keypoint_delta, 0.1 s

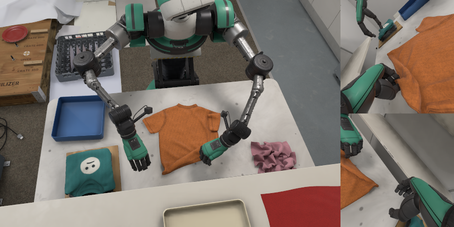R -96 965 396, 0 100 -1, 51 -1 -86, 45, tips 15 17 125, 21 77 126, 4 77 125, -13 78 122, -28 80 110. L 183 1060 447, 2 100 -6, 96 0 30, 0, tips 17 -48 121, 23 -61 126, 4 -50 122, -12 -52 122, -27 -54 110. Base. Camera 1093, 1 85 53, 100 -2 0

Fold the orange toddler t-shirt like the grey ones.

R500500500498500504502500496t500500500i500500500m500499500r500500500l500500500 L500498491506498484507498483t502480489i497520492m500500500r500501500l500501500 B500500500
